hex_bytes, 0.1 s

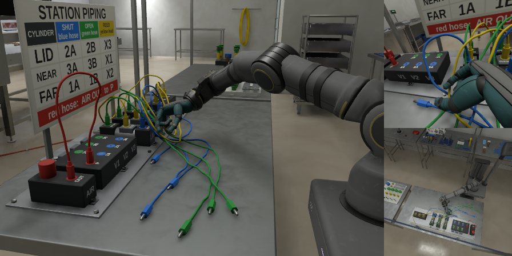R -74 295 886, -21 58 -79, -96 5 29, 11, tips 13 22 104, 13 56 105, 5 37 63. Base. Camera 357, 0 31 95, 100 0 0

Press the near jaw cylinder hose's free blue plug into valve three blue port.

7F07FE808800800800DB6800800800800800800800800800800800800
